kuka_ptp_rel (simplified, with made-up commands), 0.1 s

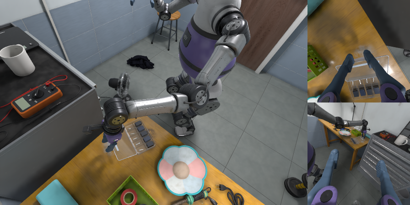R joints 33 30 -9 121 -83 79 -27, 429 -110 324, 12 95 -29, 99 -13 -1, 100. L joints 50 42 -15 52 -144 87 8, 605 597 77, 24 11 -96, 41 -91 0, 27. Torso joints 185. Camera 504 870 726, -13 -59 -80, -99 10 9

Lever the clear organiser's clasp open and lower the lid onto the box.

R: PTP_REL {A1 -0.09, A2 0.00, A3 0.01, A4 0.03, A5 -0.02, A6 -0.02, A7 -0.07}
L: PTP_REL {A1 2.94, A2 0.30, A3 -3.72, A4 -3.32, A5 2.16, A6 0.62, A7 -0.33}
L: GRIP(24.9)
